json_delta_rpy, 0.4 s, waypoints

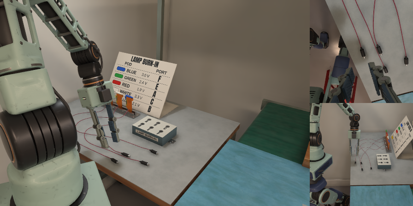R 272 -186 98, -29 -13 -95, 44 -90 -1, 35. Camera -408 -28 554, 82 -38 -43, -41 -91 2

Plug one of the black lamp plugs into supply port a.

{"arm": {"position": {"x": 8.9, "y": -8.1, "z": -72.1}, "rotation": {"roll": -0.5, "pitch": -0.2, "yaw": 0.5}, "grip": 0.16}}
